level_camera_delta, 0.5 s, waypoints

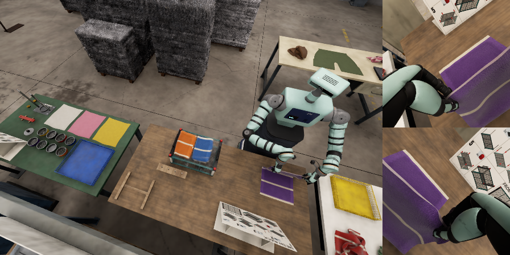R 656 1146 361, 9 95 30, -29 31 -91, 0, tips 14 31 106, 16 43 106, 3 41 105. L 858 1145 298, -11 93 36, 29 -32 90, 0, tips 13 -32 105, 18 -43 106, 2 -39 105. Base. Camera 2125, 2 85 53, 100 -2 0

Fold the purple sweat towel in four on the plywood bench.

R489524463499500500500t501525490i500484493m501493497 L488524463499500500501t502477490i497517492m502507496 B500501500
